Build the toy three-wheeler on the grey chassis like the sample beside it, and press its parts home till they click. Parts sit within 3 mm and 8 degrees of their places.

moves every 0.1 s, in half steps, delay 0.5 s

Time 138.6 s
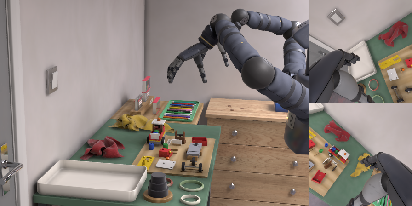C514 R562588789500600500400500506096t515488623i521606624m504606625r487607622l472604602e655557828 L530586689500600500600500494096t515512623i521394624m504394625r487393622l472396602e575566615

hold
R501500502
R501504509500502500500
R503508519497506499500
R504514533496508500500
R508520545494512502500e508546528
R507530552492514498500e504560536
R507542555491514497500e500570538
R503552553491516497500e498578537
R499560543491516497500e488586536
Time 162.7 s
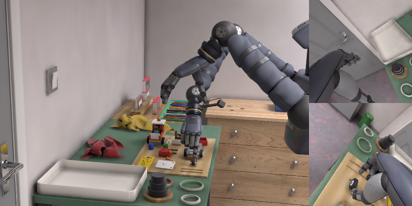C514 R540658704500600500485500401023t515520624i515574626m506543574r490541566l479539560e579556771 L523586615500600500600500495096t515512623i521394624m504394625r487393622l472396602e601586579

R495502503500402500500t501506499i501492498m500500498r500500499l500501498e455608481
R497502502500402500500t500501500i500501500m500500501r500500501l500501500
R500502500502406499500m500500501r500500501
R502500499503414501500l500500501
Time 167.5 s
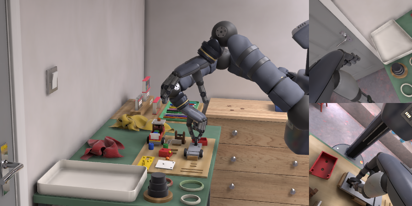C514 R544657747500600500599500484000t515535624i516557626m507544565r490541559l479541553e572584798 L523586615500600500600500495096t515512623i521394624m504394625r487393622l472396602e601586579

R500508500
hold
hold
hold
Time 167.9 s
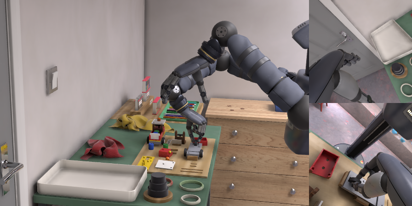C514 R544660747500600500599500484000t515535624i516557626m507544565r490541559l479541553e572586798 L523586615500600500600500495096t515512623i521394624m504394625r487393622l472396602e601586579

Rt500503499i501496499
Rt499500500i500499500
Rt500498500i500501500
Rt500497500i499503500
Rt500496500i499504500
Rt500496500i499506500m500500502r500500502l500499501
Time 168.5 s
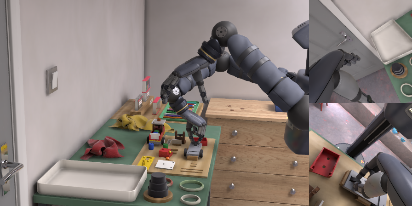C514 R544661747500600500599500484000t515535624i516557626m507544565r490541559l479541553e571587797 L523586615500600500600500495096t515512623i521394624m504394625r487393622l472396602e601586579

Rt500499500m500501504r500498503l500500503
Ri500502500m500500504r500498503l500498505
Rm500501504r500498503
Rm500500502r500500502l500498503
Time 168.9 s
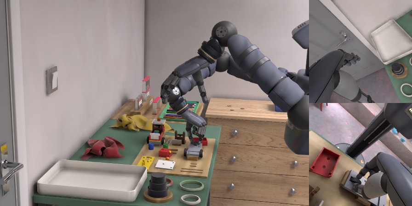C514 R544661747500600500599500484004t515532625i516559626m507544565r490541559l479541553e571587798 L523586615500600500600500495096t515512623i521394624m504394625r487393622l472396602e601586579

R500492500m500500502r500500502l500500502
R498478497500502500500m499500502
R482466483500516500500t500493500i500507500r500500502
R457460459500538500500t500489500i500511500m500500502
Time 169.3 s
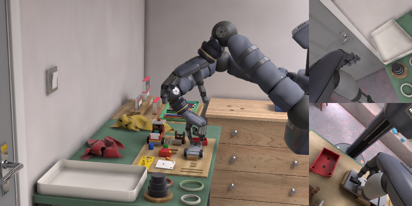C514 R544661747500600500599500484009t515530625i515564626m507544569r491539562l479540557e571587798 L523586615500600500600500495096t515512623i521394624m504394625r487393622l472396602e601586579

R433468436500558500500r500501501
R414486418500574500500r499501501
R403498408500584500500m500499501
R401502405500588500500e475518431
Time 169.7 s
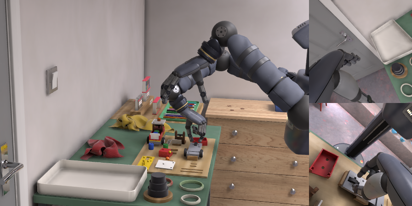C514 R543658747500600500598500482009t515530625i515563626m506544572r491539564l478539559e572586798 L523586615500600500600500495096t515512623i521394624m504394625r487393622l472396602e601586579

R399500406498588501500e482512431
R399500406499588503500e485514429
R403510408501586502500
R408528412499582503500
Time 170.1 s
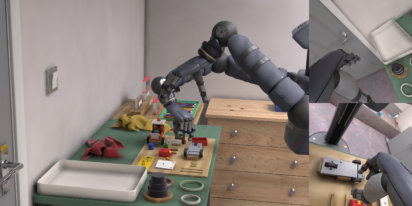C514 R527653732500600500579500439024t515520625i515574626m506544574r490540566l478539559e568587789 L523586615500600500600500495096t515512623i521394624m504394625r487393622l472396602e601586579

R424536430499566503500e493544438
R453534457499542503500e494542461
R475524480499522503500e498528482
R491512494
